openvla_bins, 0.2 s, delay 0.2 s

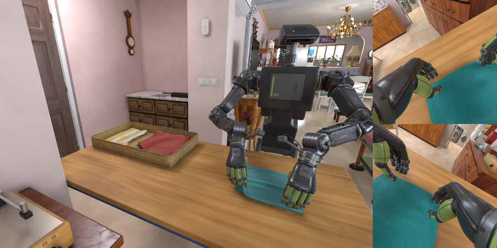R 237 232 751, 23 96 16, -40 24 -88, 29, tips 15 25 125, 21 68 126, 4 68 125, -13 69 121, -28 71 109. L 352 261 654, -19 87 45, 49 -31 81, 28, tips 15 -26 124, 21 -69 125, 4 -69 125, -13 -69 122, -27 -71 109. Base. Camera 1295, -1 -95 -31

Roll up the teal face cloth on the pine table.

125 134 122 123 127 131 75 128 128 128 128 128 128 128 128 128 128 128 128 128 128 128 127 132 128 126 128 130 74 128 128 128 128 128 128 128 128 128 128 128 128 128 128 128 128 128 128
